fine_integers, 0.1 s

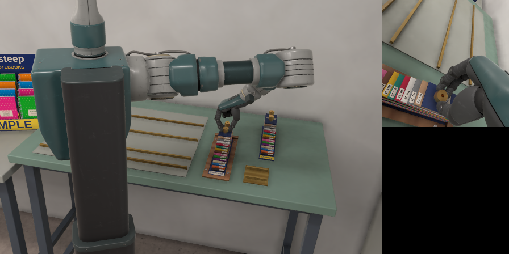R 336 -469 79, 1 0 -100, 57 82 1, 10, tips 12 34 123, 24 61 125, 7 58 124, -10 43 56, -22 42 51. Base. Camera -854 7 768, 84 -24 -48, -25 -97 4
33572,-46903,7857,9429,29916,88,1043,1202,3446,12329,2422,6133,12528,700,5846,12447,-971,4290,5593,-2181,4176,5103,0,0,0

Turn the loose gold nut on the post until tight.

33503,-46882,7882,10696,29491,100,2,2297,5548,11529,2166,4925,12127,598,5017,12060,-980,4313,5576,-2128,4107,5133,6,-7,1
